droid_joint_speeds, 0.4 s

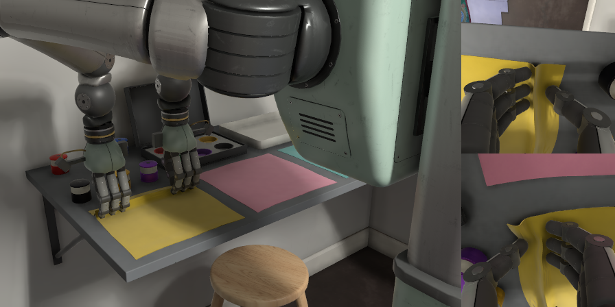R joints 99 -5 -121 75 -61 16 -8, 542 52 19, 0 0 -100, -100 1 0, 22, tips 0 -22 146, 23 18 147, 0 18 147, -23 17 147. L joints 101 36 -122 97 -64 7 -31, 539 228 19, -1 -1 -100, 100 -1 -1, 18, tips 0 18 145, 23 -17 146, 0 -17 147, -23 -17 147. Torso joints 689. Base. Camera -349 582 479, 74 -57 -35, -61 -79 -1

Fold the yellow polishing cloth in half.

[0.00, 0.02, 0.02, 0.07, 0.00, -0.03, 0.04, 0.99, 0.000, -0.005, -0.001, 0.000, -0.013, 0.000, 0.000, -0.015, 0.001, 0.000, -0.014, 0.000, 0.01, 0.03, 0.00, 0.06, -0.01, -0.02, 0.03, 0.98, 0.000, -0.012, 0.000, 0.000, 0.013, 0.000, 0.000, 0.013, 0.000, 0.000, 0.013, 0.000, 0.000, 0.000, 0.000, 0.000]
